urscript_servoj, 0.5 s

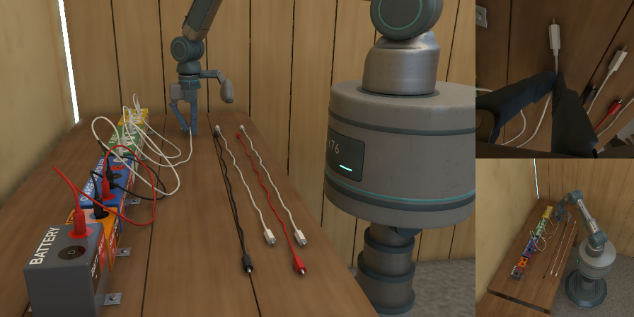R joints 53 57 90 0 32 -131, 396 -480 800, 0 -1 -100, -98 20 0, 2. Torso joints 229. Base. Camera 670 762 1160, -31 -89 -34, -95 33 0
servoj([0.9191, 1.0020, 1.5677, -0.0028, 0.5632, -2.2901])
rq_move(248)
set_torso([0.229])
set_base([0.000, 0.000, 0.0000])

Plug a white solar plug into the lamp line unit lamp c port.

servoj([0.9173, 1.0033, 1.5636, -0.0026, 0.5672, -2.2890])
rq_move(255)
